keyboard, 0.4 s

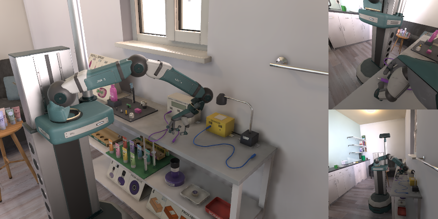R 43 630 1120, -15 86 -48, -91 7 41, 14, tips 17 26 107, 17 68 108, 7 43 74. Base. Camera 674, -1 40 92, 100 3 0

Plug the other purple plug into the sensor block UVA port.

> a1 f2 w1 x1
